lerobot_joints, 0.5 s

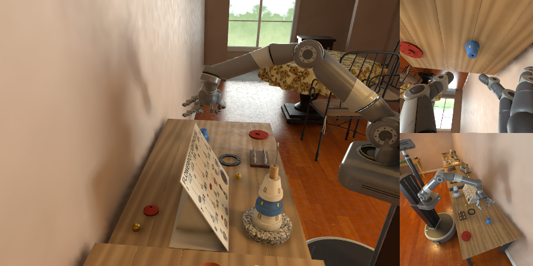R joints -4 47 11 67 -68 71 -22, 824 -16 204, 33 -48 -81, 82 57 -1, 57, tips 0 -41 176, 30 122 159, 0 39 178, -30 124 157. Torso joints 645. Base. Camera 72 1185 759, 50 -75 -43, -83 -56 1
{"j1.pos": -3.6, "j2.pos": 46.7, "j3.pos": 11.2, "j4.pos": 67.3, "j5.pos": -67.8, "j6.pos": 70.6, "j7.pos": -21.5, "grip.pos": 37, "thumb_x.pos": 0.0, "thumb_y.pos": -41.2, "thumb_z.pos": 175.6, "index_x.pos": 30.3, "index_y.pos": 122.4, "index_z.pos": 159.1, "middle_x.pos": 0.0, "middle_y.pos": 39.1, "middle_z.pos": 178.3, "ring_x.pos": -30.3, "ring_y.pos": 124.4, "ring_z.pos": 157.3, "t1.pos": 645.3, "forward.pos": 0.0, "left.pos": 0.0, "turn_left.pos": 0.0}

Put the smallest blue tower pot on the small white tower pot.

{"j1.pos": -1.4, "j2.pos": 60.1, "j3.pos": 9.9, "j4.pos": 54.7, "j5.pos": -67.2, "j6.pos": 65.8, "j7.pos": -23.0, "grip.pos": 38, "thumb_x.pos": 0.0, "thumb_y.pos": -41.4, "thumb_z.pos": 175.5, "index_x.pos": 30.3, "index_y.pos": 125.8, "index_z.pos": 155.7, "middle_x.pos": 0.0, "middle_y.pos": 39.2, "middle_z.pos": 178.2, "ring_x.pos": -30.3, "ring_y.pos": 123.8, "ring_z.pos": 157.6, "t1.pos": 645.3, "forward.pos": 0.0, "left.pos": 0.0, "turn_left.pos": 0.0}
